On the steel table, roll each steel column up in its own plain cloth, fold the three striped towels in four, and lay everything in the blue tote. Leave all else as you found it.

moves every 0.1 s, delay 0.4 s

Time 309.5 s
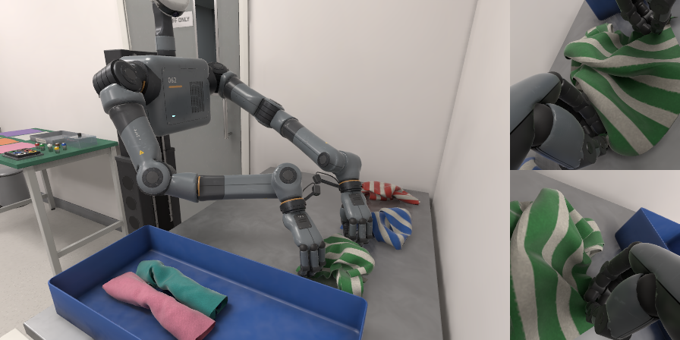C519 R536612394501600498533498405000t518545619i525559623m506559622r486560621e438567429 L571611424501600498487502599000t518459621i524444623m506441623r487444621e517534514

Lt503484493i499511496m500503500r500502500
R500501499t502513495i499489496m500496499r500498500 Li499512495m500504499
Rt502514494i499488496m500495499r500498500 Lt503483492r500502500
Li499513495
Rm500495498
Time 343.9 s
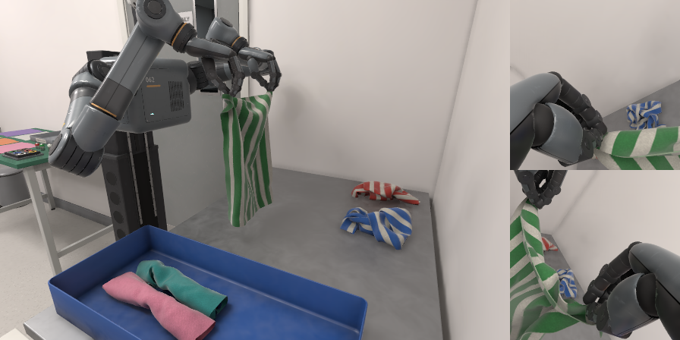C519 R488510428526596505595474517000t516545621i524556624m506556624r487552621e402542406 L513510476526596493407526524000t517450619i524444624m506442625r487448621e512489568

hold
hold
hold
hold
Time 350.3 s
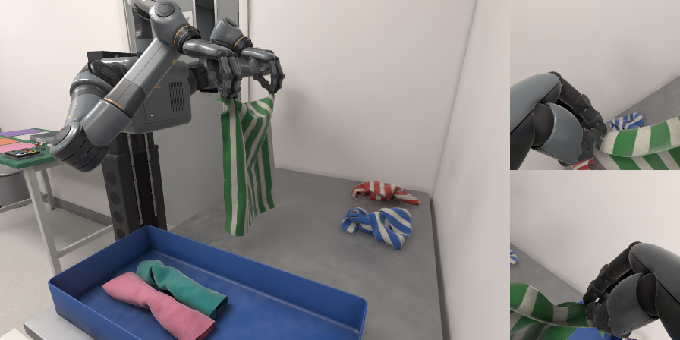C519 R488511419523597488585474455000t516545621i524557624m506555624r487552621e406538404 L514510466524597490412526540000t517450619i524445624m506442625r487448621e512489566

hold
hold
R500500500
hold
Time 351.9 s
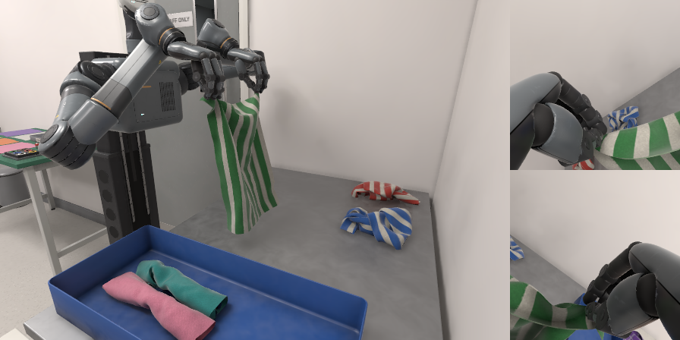C519 R472511428523597488585474455000t516545621i524557624m506555624r487552621e386539414 L498510475523597490412526540000t517450619i524445624m506442625r487448621e493488576

R500499501 B444500500
R501500500 B452500500
B463500501
B474500500
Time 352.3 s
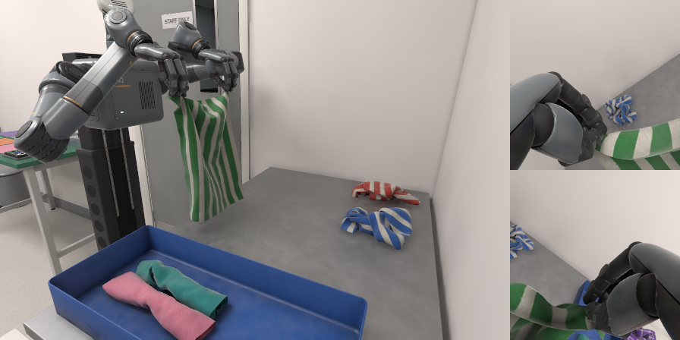C519 R448511441523596488585474455000t516545621i524557624m506555624r487552621e362539427 L473510488524597490412526540000t517450619i524445624m506442625r487448621e469488589

B487500500
hold
hold
hold
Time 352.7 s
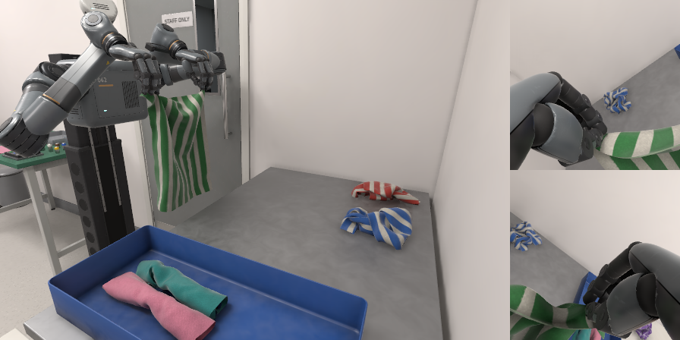C519 R431511450524596488585473455000t516545621i524557624m506555624r487552621e349539434 L457510497524596489412526540000t517450619i524445624m506442625r487448621e456488596

hold
hold
hold
hold
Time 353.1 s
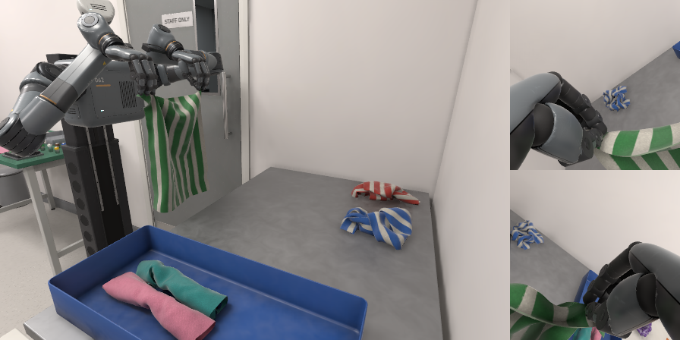C519 R430511451523596488585474455000t516545621i524557624m506555624r487552621e347539436 L455510498524597490412526540000t517450619i524445624m506442625r487448621e453488597

hold
hold
hold
hold
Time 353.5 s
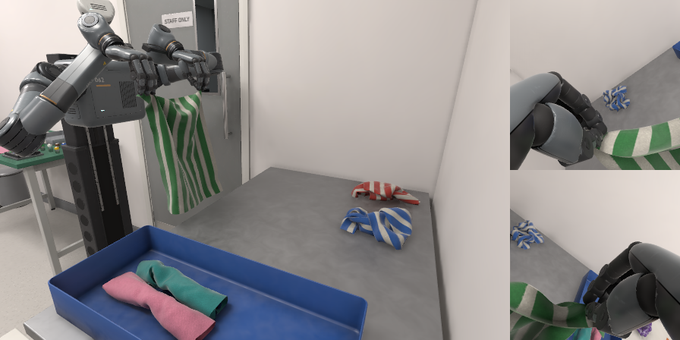C519 R429511451523596488585474455000t516545621i524557624m506555624r487552621e347538436 L455510498524597490412526540000t517450619i524445624m506442625r487448621e454488597

hold
hold
hold
hold
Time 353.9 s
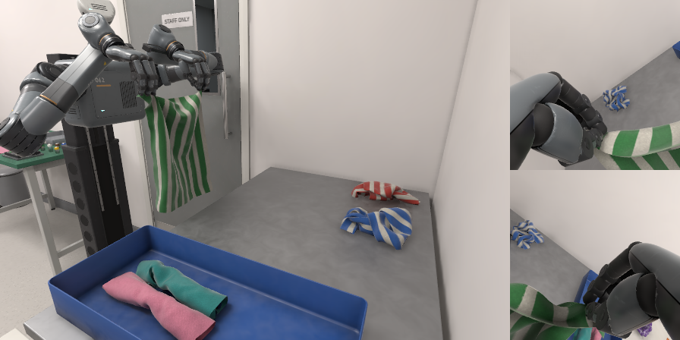C519 R430511451523596488585474455000t516545621i524557624m506555624r487552621e347539436 L455510498524597490412526540000t517450619i524445624m506442625r487448621e454488597

hold
hold
hold
hold
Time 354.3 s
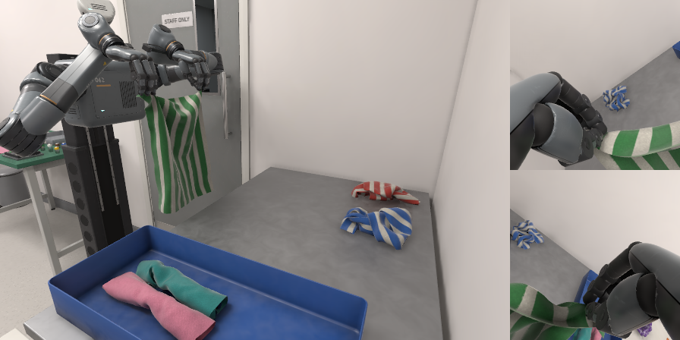C519 R430511451523596488585474455000t516545621i524557624m506555624r487552621e347539436 L455510498524597490412526540000t517450619i524445624m506442625r487448621e454488597

hold
hold
hold
hold
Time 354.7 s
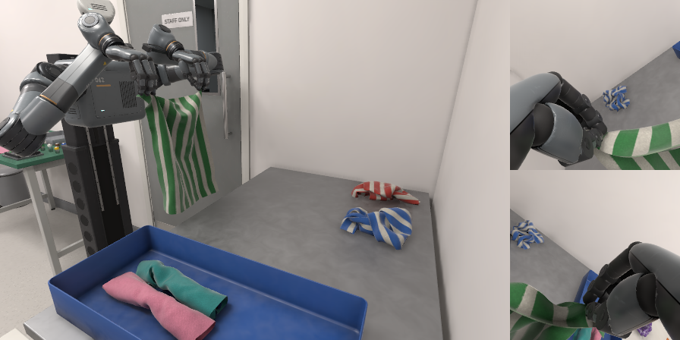C519 R430511451523596488585474455000t516545621i524557624m506555624r487552621e347539436 L455510498524597490412526540000t517450619i524445624m506442625r487448621e454488597

hold
hold
hold
hold
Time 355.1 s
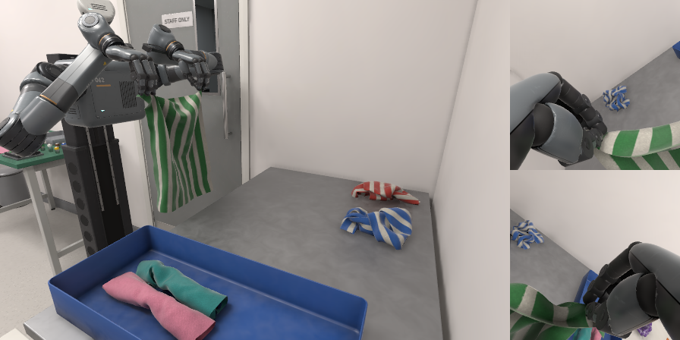C519 R430511451523596488585474455000t516545621i524557624m506555624r487552621e347539436 L455510498524597490412526540000t517450619i524445624m506442625r487448621e454488597

hold
hold
hold
hold
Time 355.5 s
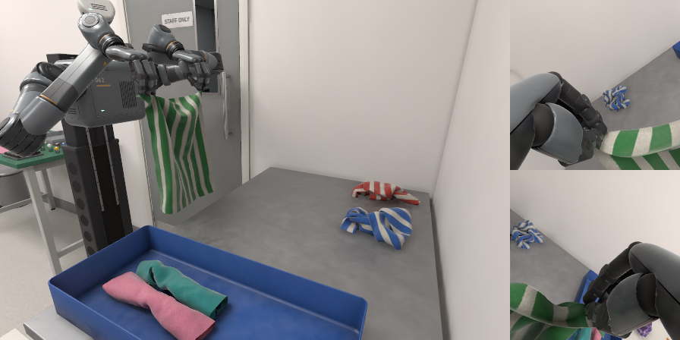C519 R430511451523596488585474455000t516545621i524557624m506555624r487552621e347539436 L455510498524597490412526540000t517450619i524445624m506442625r487448621e454488597

hold
hold
hold
hold
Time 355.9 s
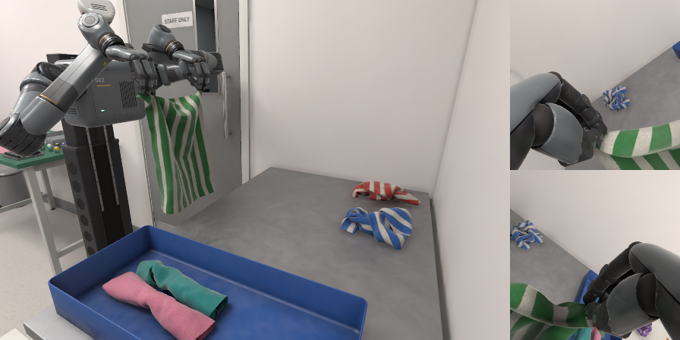C519 R430511451523596488585474455000t516545621i524557624m506555624r487552621e347539436 L455510498524597490412526540000t517450619i524445624m506442625r487448621e454488597

hold
hold
hold
hold
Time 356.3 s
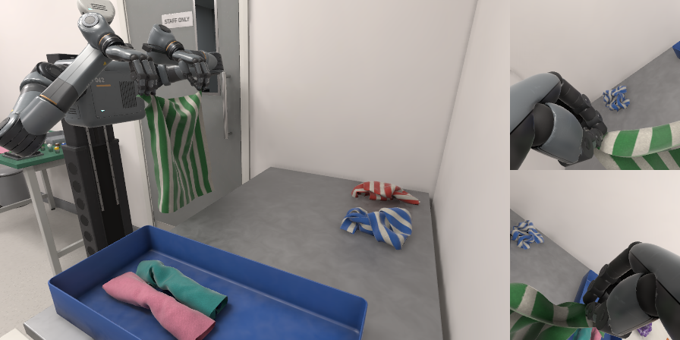C519 R430511451523596488585474455000t516545621i524557624m506555624r487552621e347539436 L455510498524597490412526540000t517450619i524445624m506442625r487448621e454488597

hold
hold
hold
hold
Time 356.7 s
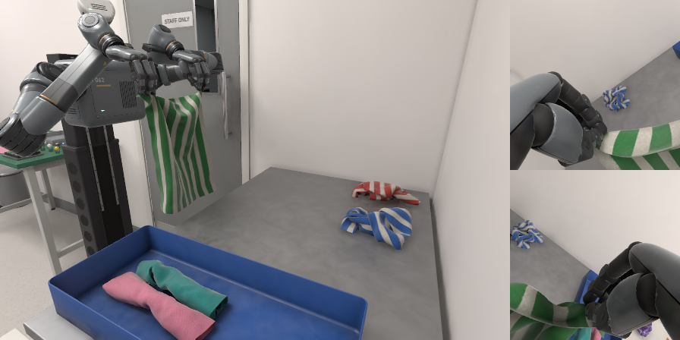C519 R430511451523596488585474455000t516545621i524557624m506555624r487552621e347539436 L455510498524597490412526540000t517450619i524445624m506442625r487448621e454488597

hold
hold
hold
hold
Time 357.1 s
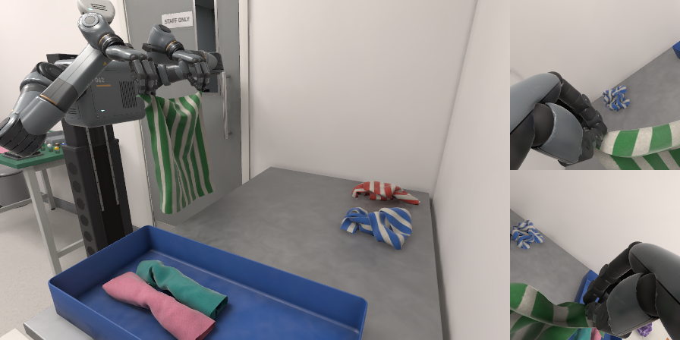C519 R430511451523596488585474455000t516545621i524557624m506555624r487552621e347539436 L455510498524597490412526540000t517450619i524445624m506442625r487448621e454488597

R498514500501500501500 L499514500501501501500
R497528500502500503500 L497529500501501503500
R497534500502500504500 L497535499501501504500
R498535499501500503500 L498535499501502503500
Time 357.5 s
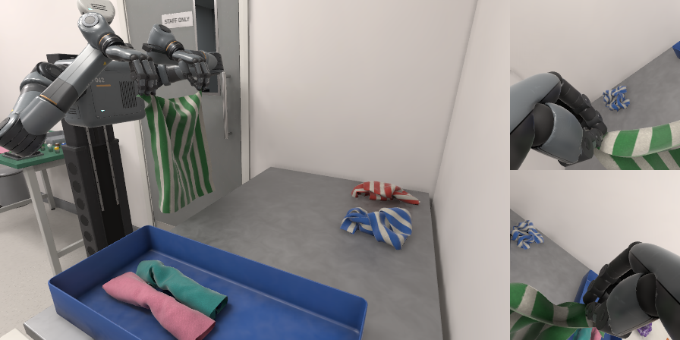C519 R430511451523596488585474455000t516545621i524557624m506555624r487552621e347539436 L455510498524597490412526540000t517450619i524445624m506442625r487448621e454488597

R498535499502500503500 L498536500502502503500e501514502
R499535500502500504500 L498536500502501504500e501512502
R500536500502500504500 L499536500502501504500
R501536499502500504500 L501537500502502504500
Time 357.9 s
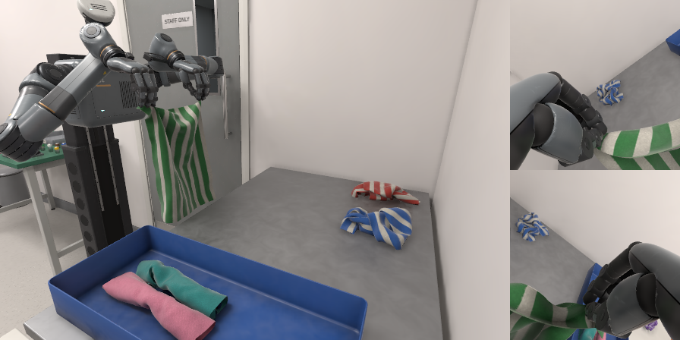C519 R429521451520597490586478454000t516545621i524557624m506555624r487552621e341543437 L454520498520598491412522541000t517450619i524445624m506442625r487448621e454493598

R501537500502500504500 L502537500502502504500
R501538500502500504500 L501538500502501504500
R501538500502501504500 L500538500502501504500
R501536500502500503500 L500536499501502504500e499513501
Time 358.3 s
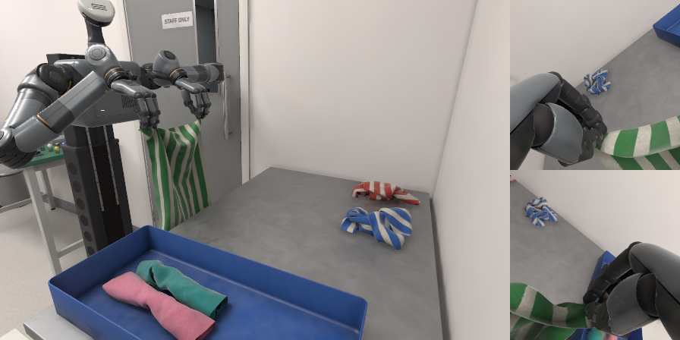C519 R428536450514599492587484454000t516545621i524557624m506555624r487552621e333549440 L453536498515599493412516544000t517450619i524445624m506442625r487448621e455499598

R500523500501500502500 L501523500
Ri499486494
L500500501500500500500
hold
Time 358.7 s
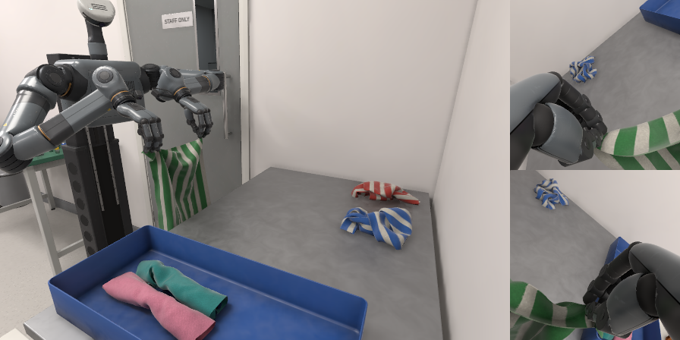C519 R428555451507600496588491453000t516545621i524557624m506555624r487552621e326554444 L453554498508600496412508547000t517450619i524445624m506442625r487448621e454509599

hold
hold
hold
L501499499
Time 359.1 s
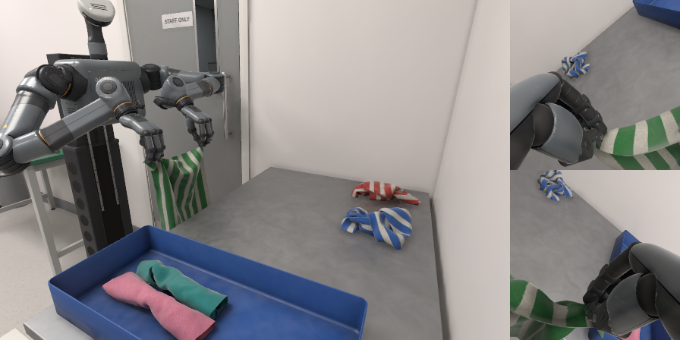C519 R428559451506600496588493453000t516545621i524557624m506555624r487552621e326554444 L453558498506600496412507547000t517450619i524445624m506442625r487448621e454509599

hold
L500500500
hold
hold
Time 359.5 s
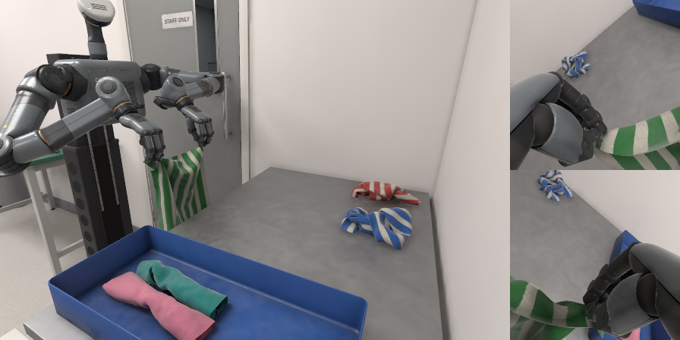C519 R428559450506600496588493453000t516545621i524557624m506555624r487552621e326554444 L453558498506600496412507547000t517450619i524445624m506442625r487448621e454509599

R500500500
hold
hold
hold
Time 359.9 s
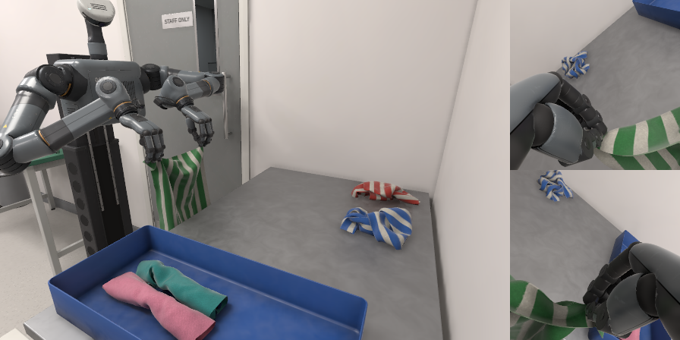C519 R428559450506600496588493453000t516545621i524557624m506555624r487552621e326554444 L454558497506600496412507547000t517450619i524445624m506442625r487448621e454509599

hold
hold
hold
hold
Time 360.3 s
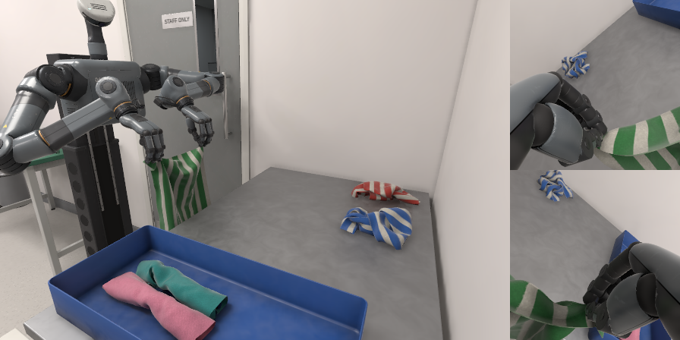C519 R428559450506600496588493453000t516545621i524557624m506555624r487552621e326554444 L454558497506600496412507547000t517450619i524445624m506442625r487448621e454509599

hold
R501518499501500502500 L501518500501500502500
R502537499502500503500 L502537499502500503500
R503543498503500504500 L504544499503500504500
R505540497503500504500 L504540498502500504500e498514496
R505536497502500504500 L505535498502500504500
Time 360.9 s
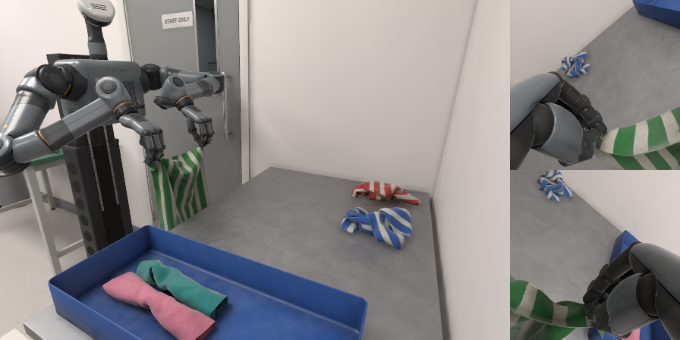C519 R428559450506600496588493453000t516545621i524557624m506555624r487552621e326554444 L454558497506600496412507547000t517450619i524445624m506442625r487448621e454509599

R505532497502500504500 L505532497502500504500
R508528496502500504500 L508529496502500504500
R511526494503500505500 L511527494502500505500
R515524491503500505500 L516524492503500505500
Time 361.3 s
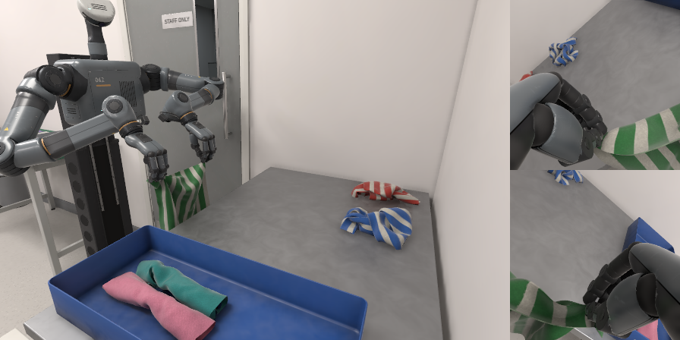C519 R429578450500600500588500453000t516545621i524557624m506555624r487552621e323558448 L455577497500600500412500547000t517450619i524445624m506442625r487448621e453517597

R518522490503500505500 L518521491503500505500
R520519490503500505500 L519518490502500505500e499501486
R520515490503500505500 L520515490502500505500e499500484
R520511490503500505500 L520511489503500505500
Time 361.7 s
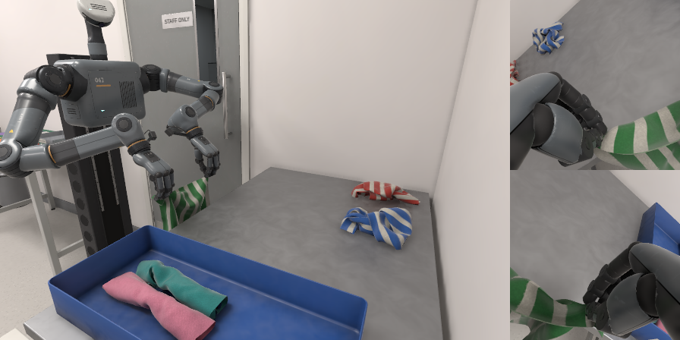C519 R433590447492600504588509453000t516545621i524557624m506555624r487552621e328559449 L459589495493600504412492547000t517450619i524445624m506442625r487448621e452522593

R519509489502500505500r500499500 L519510489503500505500
R520508489502500505500 L520508489502500505500
R521507489503500505500 L521507489503499505500
R522505489503500505500 L522505488503500505500
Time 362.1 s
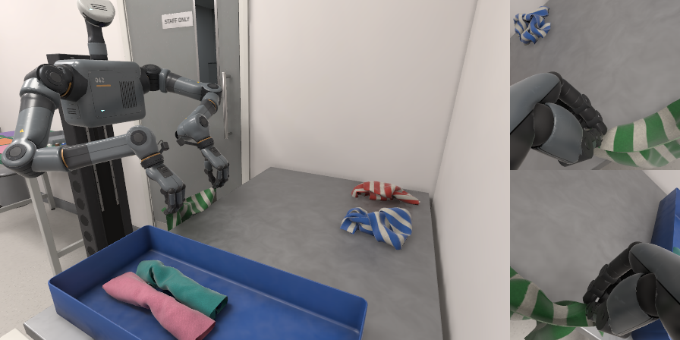C519 R440597444485599508587517453000t516545621i524557624m506555624r487552621e337559449 L466596491486599508413484547000t517450619i524445624m506442625r487448621e452523589

R521503489502500504500 L520503488502500505500
R512501493501500502500 L512501493
R504500498 L504499498
R499499500 L500498501500500499500
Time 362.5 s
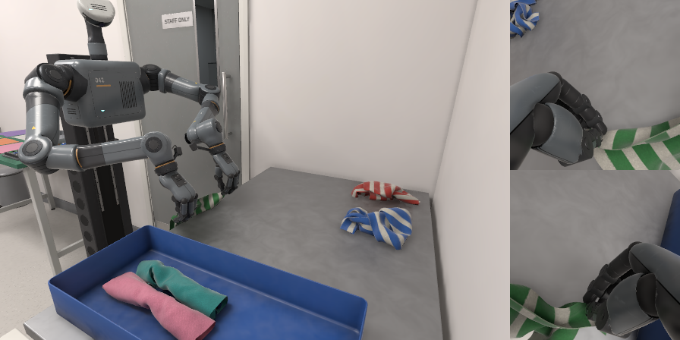C519 R450601438476596513585527454000t516545621i524557624m506555624r487551621e353554450 L476601486476596513415473545000t517450619i524444624m506442625r487448621e450524577

hold
hold
L501501500
hold
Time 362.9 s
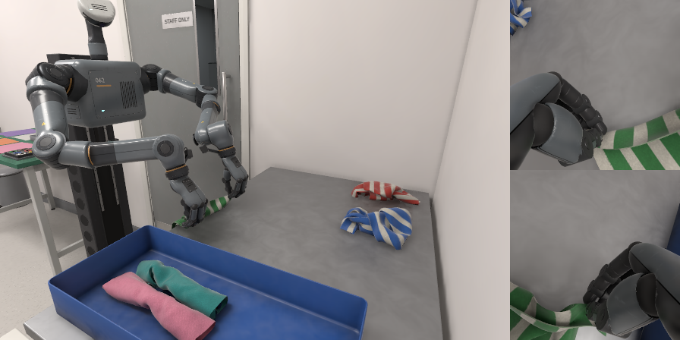C519 R454602436473595515584531455000t516545621i524557624m506555624r487551621e357552450 L480601484473595514416469545000t517450619i524444624m506442625r487448621e448524574

R500500499
hold
hold
hold
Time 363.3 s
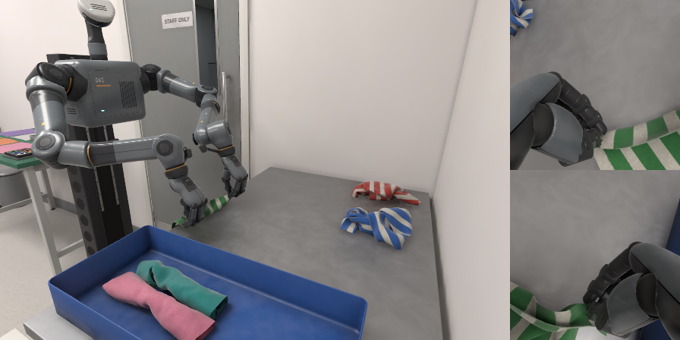C519 R454602436473595514584530455000t516545621i524557624m506555624r487551621e357552450 L480601484473595515416469545000t517450619i524444624m506442625r487448621e449524574

hold
hold
hold
hold
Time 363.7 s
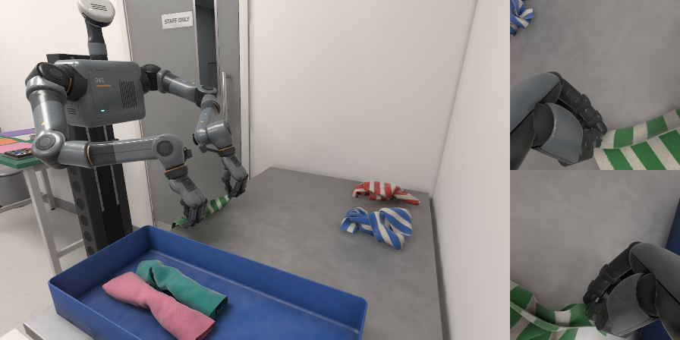C519 R454602436473595514584530455000t516545621i524557624m506555624r487551621e357552450 L480601484473595514416470545000t517450619i524444624m506442625r487448621e448524574

hold
hold
hold
hold
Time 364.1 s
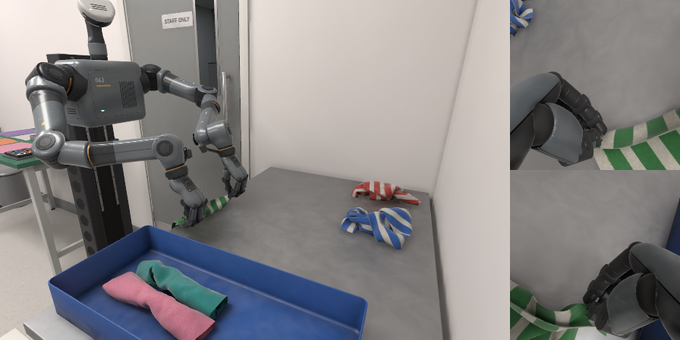C519 R454602436473595514584530455000t516545621i524557624m506555624r487551621e357552450 L480601484473595514416469545000t517450619i524444624m506442625r487448621e448524574

hold
hold
hold
hold
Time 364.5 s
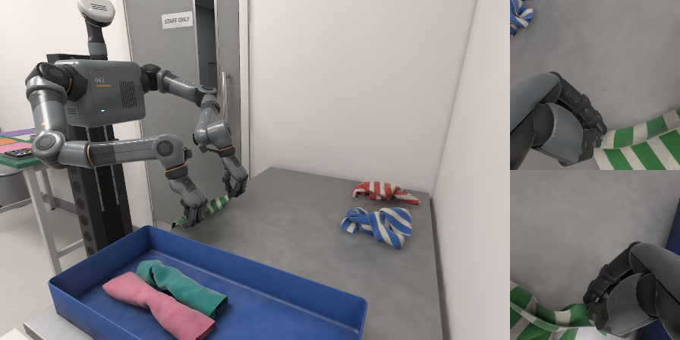C519 R454602436473595514584530455000t516545621i524557624m506555624r487551621e357552450 L480601484473595514416469545000t517450619i524444624m506442625r487448621e448524574

hold
hold
hold
hold
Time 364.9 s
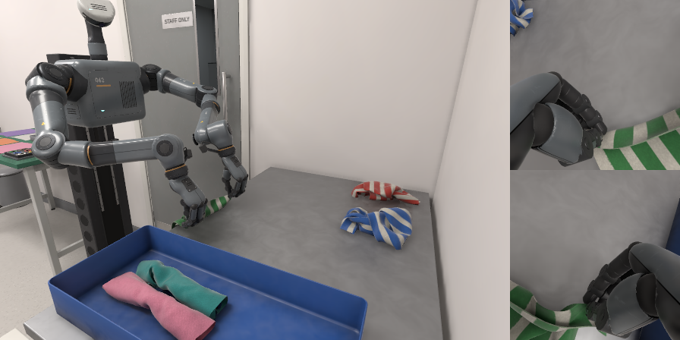C519 R454602436473595514584530455000t516545621i524557624m506555624r487551621e357552450 L480601484473595514416469545000t517450619i524444624m506442625r487448621e448524574

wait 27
B505500500
B514500500
B525500500
B536500500
B545500500
B552500500
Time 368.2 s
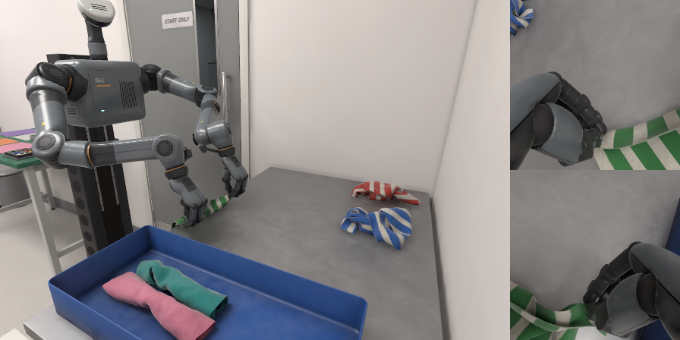C519 R455602436473595514584530455000t516545621i524557624m506555624r487551621e358552450 L481601484473595514416470545000t517450619i524444624m506442625r487448621e449524573

B557500499
B560500499
B561500499
B561500499
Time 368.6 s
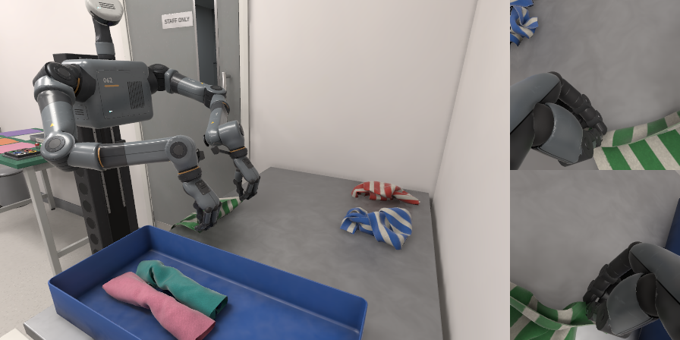C519 R470602427473595514584530455000t516545621i524557624m506555624r487551621e376552440 L496601475473595514416470545000t517450619i524444624m506442625r487448621e467524564

B557500500
B551500500
R499498501500500500500 B545500500
B536500500
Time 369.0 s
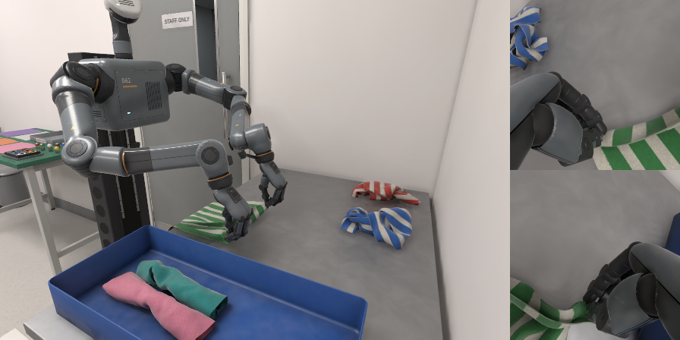C519 R493602415473595514584530455000t516545621i524557624m506555624r487551621e399552428 L519601463473595515416470545000t517450619i524444624m506442625r487448621e490524551

B526500500
B515500500
hold
R497498502
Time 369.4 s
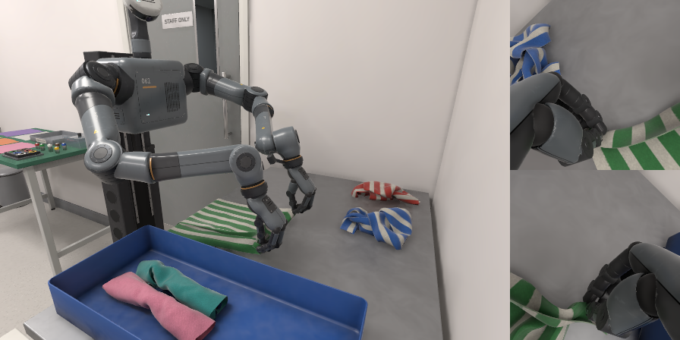C519 R510602405473595515584531455000t516545621i524557624m506555624r487551621e413552420 L536601454473595515416469545000t517450619i524444624m506442625r487448621e504524543

hold
hold
hold
hold
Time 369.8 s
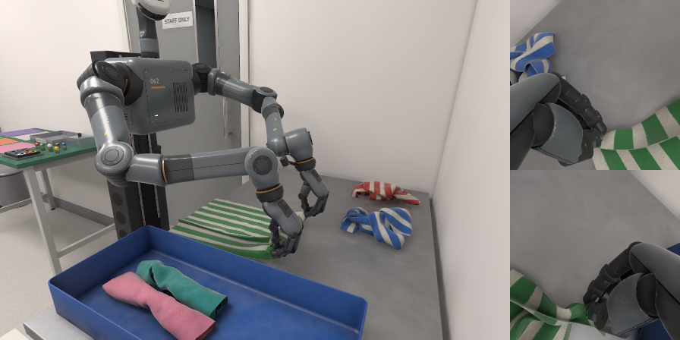C519 R517602402473595515584531455000t516545621i524557624m506555624r487551621e420552417 L543602450473595515416469545000t517450619i524444624m506442625r487448621e511524540

hold
hold
R506498496499500498500 L507498497499500498500
R514498492498500496500 L514498493498500496500
